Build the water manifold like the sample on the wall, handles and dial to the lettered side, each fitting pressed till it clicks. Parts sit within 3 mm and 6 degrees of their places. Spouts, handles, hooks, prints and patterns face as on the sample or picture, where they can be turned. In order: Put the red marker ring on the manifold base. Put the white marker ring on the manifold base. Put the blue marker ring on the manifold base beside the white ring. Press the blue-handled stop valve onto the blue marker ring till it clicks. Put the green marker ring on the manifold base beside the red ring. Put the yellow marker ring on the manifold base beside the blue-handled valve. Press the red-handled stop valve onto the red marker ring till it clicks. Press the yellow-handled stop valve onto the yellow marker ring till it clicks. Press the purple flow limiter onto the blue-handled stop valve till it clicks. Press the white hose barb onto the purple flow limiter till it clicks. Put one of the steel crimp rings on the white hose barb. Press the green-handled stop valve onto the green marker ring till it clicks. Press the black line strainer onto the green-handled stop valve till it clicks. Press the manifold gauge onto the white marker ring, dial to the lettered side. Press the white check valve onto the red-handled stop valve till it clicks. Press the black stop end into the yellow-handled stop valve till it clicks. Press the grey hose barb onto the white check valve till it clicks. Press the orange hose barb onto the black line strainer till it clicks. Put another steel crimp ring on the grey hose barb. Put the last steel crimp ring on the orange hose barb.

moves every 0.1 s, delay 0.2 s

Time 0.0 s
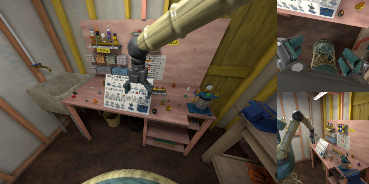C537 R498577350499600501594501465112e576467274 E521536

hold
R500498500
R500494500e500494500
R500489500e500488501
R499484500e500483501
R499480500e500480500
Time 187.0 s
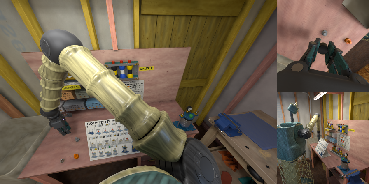C536 R361663352499600500546501411026e438515335 E451535

R554476524
R554476524499498499500
R554477523499498499500e547475516
R555478524500498499500e548477515
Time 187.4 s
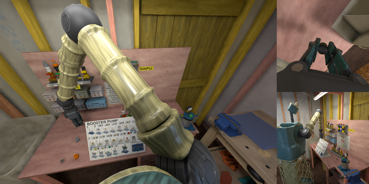C536 R385652362499600500548501412026e456500342 E451535

R555478524500498499500e549479513
R555479524500498499500e550481511
R555480524e550483509
R555481525500498499500e551484508
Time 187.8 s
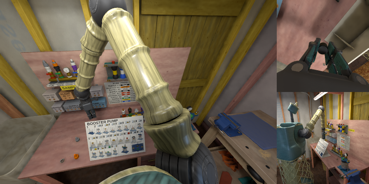C536 R409642373499600500551500414026e478489349 E451535

R556482525e552487507
R557483525500498499500e553489506
R557484525e553491504
R556486525500498499500e553494503
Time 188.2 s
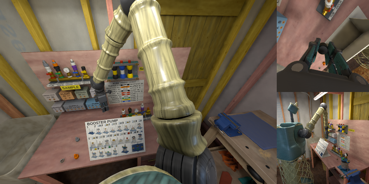C536 R433634383499600500553500415026e502482353 E451535

R557488525e552496502
R558490525500498499500e551498500
R558492525e550501500
R558494526501498499500e548503499
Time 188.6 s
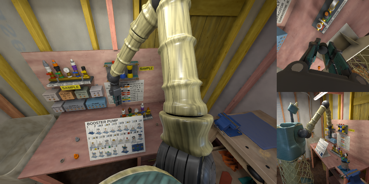C536 R455628393499600500555500417026e526479354 E451535

R558498526e545505499
R558503526500499498500e542509501
R557509526500498498500e537511502
R556515525500498499500e517505501
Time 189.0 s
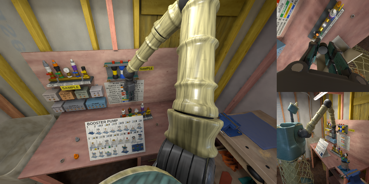C536 R483625406499600500558501418026e549481354 E451535

R553523523501498499500e495501504
R548531521501498499500e485505511
R540542517
R532550514501499499500
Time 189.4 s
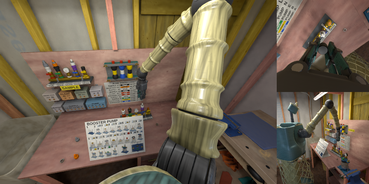C536 R507632416499600499560500420026e559484355 E451535

R522551510501498499500
R512546506e494528527
R504533502501499499500
R501519498501499500500
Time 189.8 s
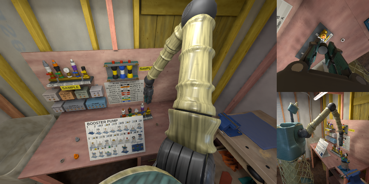C536 R521653422500600499562500421026e556494366 E451535

R499506497
R499500497
hold
hold
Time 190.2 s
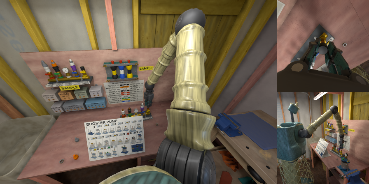C536 R522663422500600500563500422026e553500371 E451535

hold
hold
R502502502
R500501501
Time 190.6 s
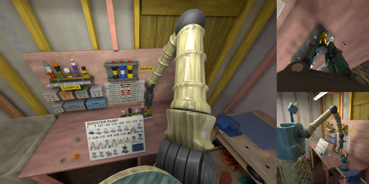C536 R523663423500600501563500422026e555501373 E451535

hold
hold
hold
R500500499
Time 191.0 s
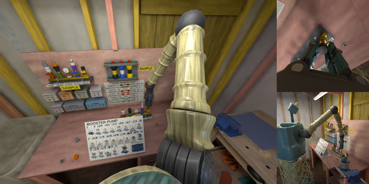C536 R523664423500600500563500422026e554501372 E451535

R501503501
R502507501
R501509500
R500510500
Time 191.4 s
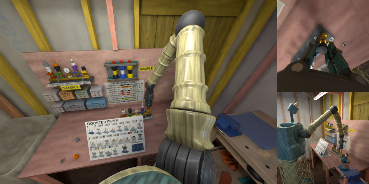C536 R523664424500600500563500422026e555502373 E451535

R499509500
R500507499
R500507499
R500508499
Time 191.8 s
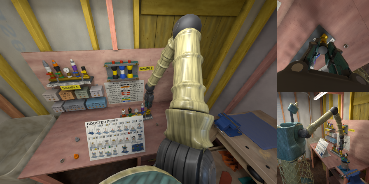C536 R524668424500600500563500422026e553505376 E451535

R500509499
R500513499
R500515499
R500517499e499512508
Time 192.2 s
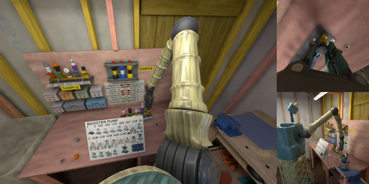C536 R524671425500600501563500422026e552506378 E451535

R500519499
R500516500
hold
R500516500
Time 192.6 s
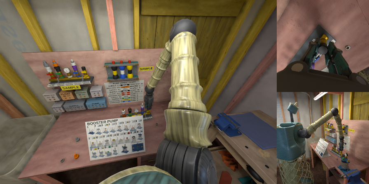C536 R524673425500600501563500422026e551508380 E451535

hold
hold
R500510500
R500505500
R500501500
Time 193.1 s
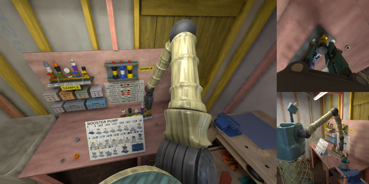C536 R524673425501600501563500422026e551508380 E451535

R500497499
hold
hold
R499497499500500500530
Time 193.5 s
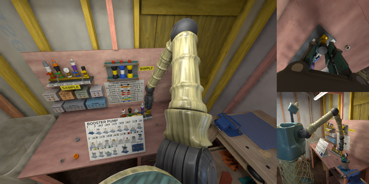C536 R524673424500600500563500422026e552507378 E451535

hold
hold
hold
R500499499
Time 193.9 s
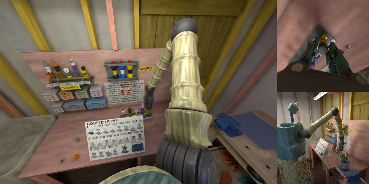C536 R524672424500600500563500422042e552507378 E451535

R500493500
R500485500
R500471499e510482485
R497459499e512476478
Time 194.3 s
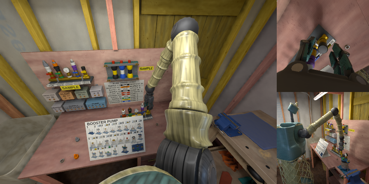C536 R524671424500600500563500422056e552506377 E451535

R484455504e504476479
R469459507e492481486
R453472503e476486494
R443486495e464492499
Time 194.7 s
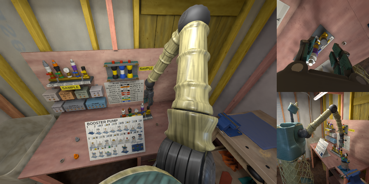C536 R521655425499600501563501422056e556497369 E451535

R440495488e457495501
R440499484e456497502
R441502481500500500500e455499502
R441504480e455501500
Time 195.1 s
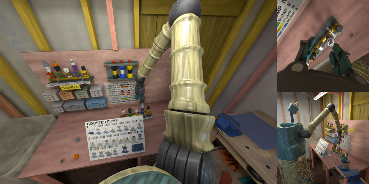C536 R498647423500600500563500422056e541492367 E451535

R442506480e454503499
R442508479e454504498
R443509478e454505497
R443510477e455507496
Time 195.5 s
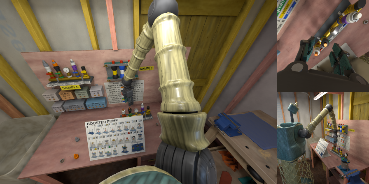C536 R472648415501600500563499422056e520492367 E451535

R444510476e455508494
R444511476e455509493
R444512476e456511492
R445513475e456513490
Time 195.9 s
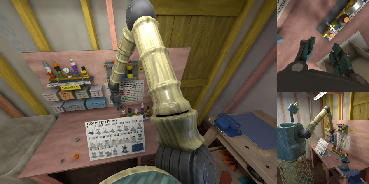C536 R447653404501600500563499422056e498495364 E451535

R446513475e457514489
R446514475e458515488
R447515474e458517486
R447516473e459518485
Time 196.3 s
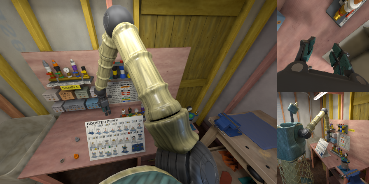C536 R422659393501600500563499422056e478500360 E451535

R447516473e460519484
R448517472e461520483
R450518471e462522482
R451519470e463523481
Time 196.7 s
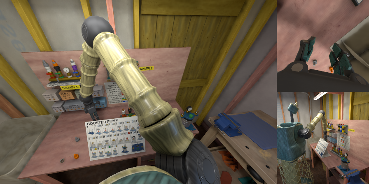C536 R398665381501600500563499422056e459508353 E451535

R452521468e464525480
R455523467e466526479
R463523467e470524479
R474522471e475520481
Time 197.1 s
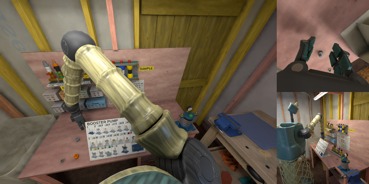C536 R376674368501600499563499422056e441519344 E451535

R486517478e484513487
R496511486e492506493
R501505494e498502498
hold
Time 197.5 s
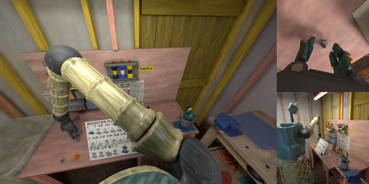C536 R364684355501600500563499422056e430528336 E451535

hold
hold
hold
hold
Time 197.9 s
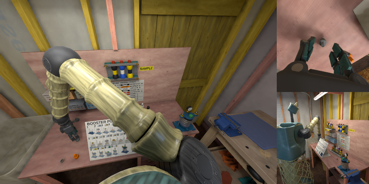C536 R364685353500600499563500422056e430529335 E451535

R499499499
R499498498
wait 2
R500500500
hold
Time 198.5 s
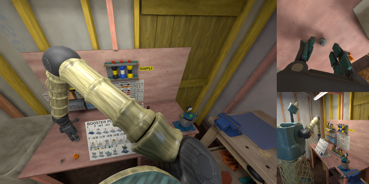C536 R364685353500600499563500422056e430528335 E451535

R500503500
R500507500
R500514500
R500521500
R500524500
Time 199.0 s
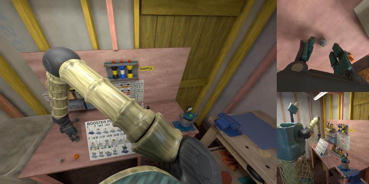C536 R364686353500600499563500422056e429530335 E451535

R500524500501500500500e493519502
R500519500
R500512500
R500505501
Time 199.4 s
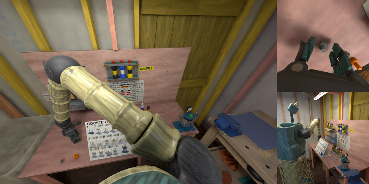C536 R364696353500600500563500422056e426538336 E451535

hold
hold
R500499499500500500460
R500499499500500500460
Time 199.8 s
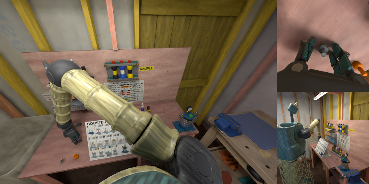C536 R364700353500600500563500422056e425541336 E451535

R500500500500500500460
R500500500500500500460
R500500500500500500490
R500500500500500500490
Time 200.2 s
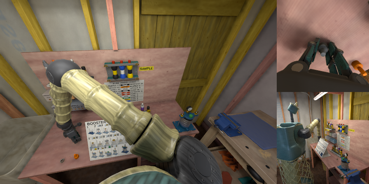C536 R364700353500600500563500422026e425540336 E451535

R500500500500500500490
R502496500
R504491502
R516487509
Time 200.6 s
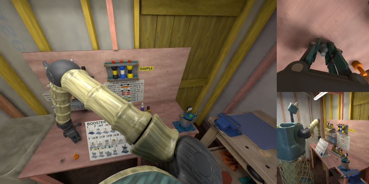C536 R364700353500600500563500422026e425540336 E451535

R532487517500499500500
R544485524499498500500
R550482528499497500500e533474527
R552480529500497500500e536473527
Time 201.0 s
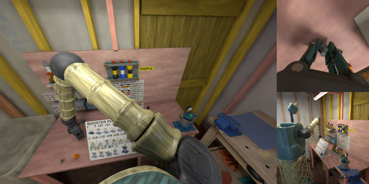C536 R374694359500600500564500423026e430534339 E451535

R552479528500496499500e537474525
R551477528500496499500e538474523
R551476528500496499500e541474521
R550474527500496499500e543474519
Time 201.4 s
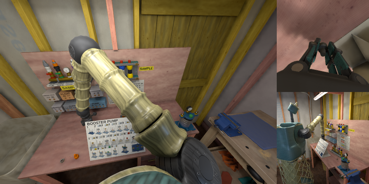C536 R396685371499600500568500426026e445522350 E451535

R549473527500496499500
R548472527500496499500
R549471527500496499500
R549470527500496499500e554477513
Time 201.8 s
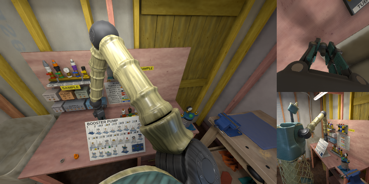C536 R419674384500600500572500431026e464510359 E451535

R548470527500496499500
R548470527500496499500
R547471527500496499500
R544476525500496499500e553488506
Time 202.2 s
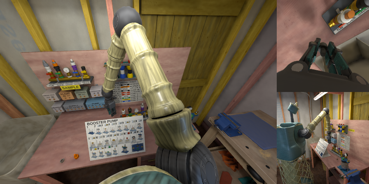C536 R440661396500600500576500435026e488500365 E451535

R540484523500496499500
R528496516500497500500
R513507508
R503508502501499499500
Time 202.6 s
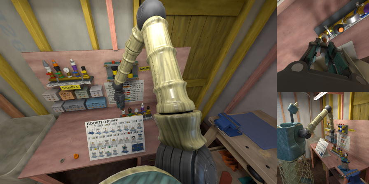C536 R459652406500600500580500440026e511494368 E451535

hold
hold
hold
R499503501
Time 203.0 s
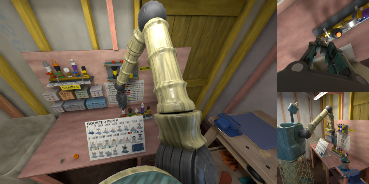C536 R461654408500600500581500441026e513495369 E451535

R498506501
R498507500
R499506500
R500505499
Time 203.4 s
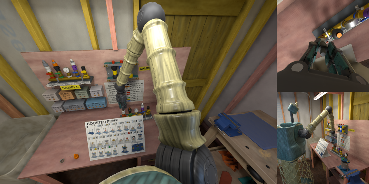C536 R461656408500600500581500441026e512496369 E451535

R500506499
R499508499
R499509499
R499505500
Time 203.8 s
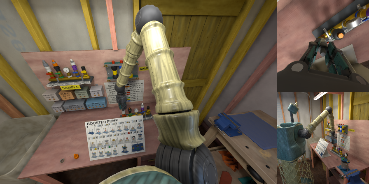C536 R460659408500600500581500441026e510498371 E451535

hold
hold
R500505499
R500509499
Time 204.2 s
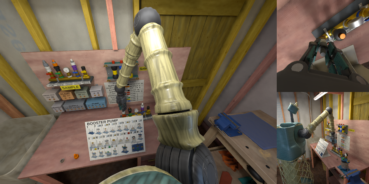C536 R460661408500600500581500441026e508499372 E451535

R500513500e497509507
R500517500
R500518500
R500518500
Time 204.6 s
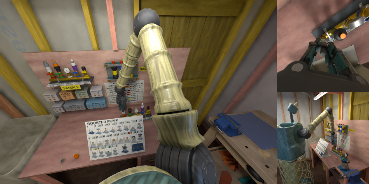C536 R460662409500600501581500441026e507500373 E451535

hold
R501518500
hold
hold
R501511500
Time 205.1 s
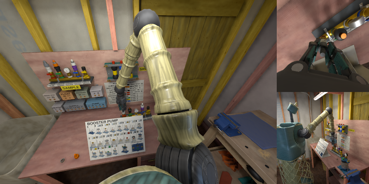C536 R460662409500600501581500441026e507501374 E451535

R501505500
R501501500
R501498500
R501497500
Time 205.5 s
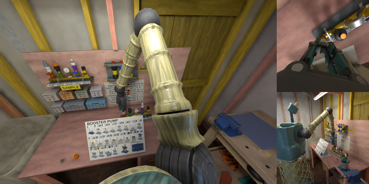C536 R460662408500600500581500441026e508500372 E451535

hold
R500497499
hold
R500497499500500499530
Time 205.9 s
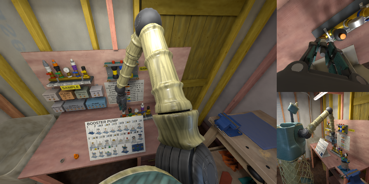C536 R460662408500600500581500441026e509500372 E451535

hold
hold
hold
R499500500
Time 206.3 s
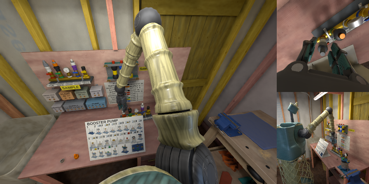C536 R460661408500600500581500441057e509500372 E451535

R499494500
R499485499
R496473494e512484489
R489464488e511478483
